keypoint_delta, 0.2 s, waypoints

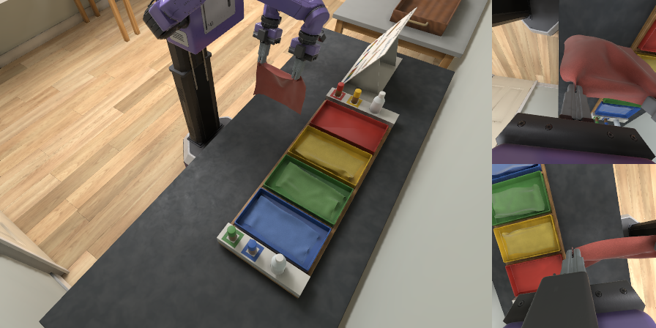R 169 721 883, -21 94 -27, -80 -1 60, 2. L 45 717 977, -20 94 -27, 80 0 -60, 2. Base. Camera 1800, -2 83 56, 100 3 0

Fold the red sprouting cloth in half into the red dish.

R500500500497500502504500497 L499500498499501507506501501
